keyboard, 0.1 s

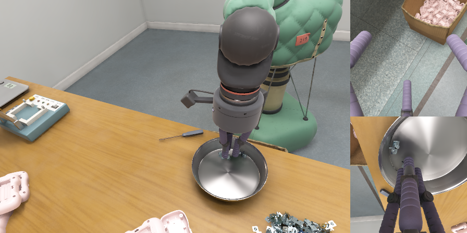R 65 377 281, -7 100 -3, 9 -3 -100, 12. L 694 316 496, -73 62 -29, -45 -13 88, 102. Camera 1171, -10 68 73, 99 14 0

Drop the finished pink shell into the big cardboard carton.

R> f1
